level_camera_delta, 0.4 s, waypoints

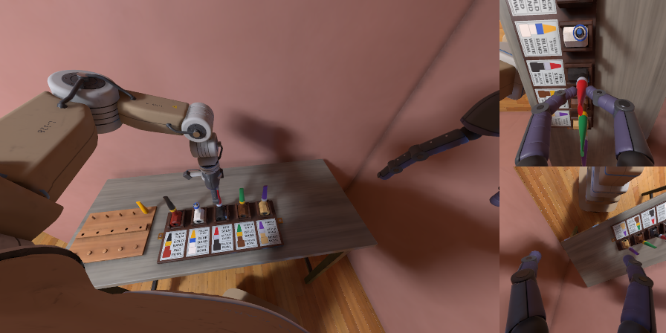R 295 202 161, 0 100 0, -94 0 34, 126, tips 0 -74 146, 0 74 147. L -122 516 356, 1 100 -2, -14 2 99, 11, tips 0 12 146, 0 -15 146. Base. Head 20 45. Camera 650, 0 71 70, 100 0 0

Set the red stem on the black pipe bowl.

R500500500i500500500 L500513499501499500526t500518500i500484500 B500500500
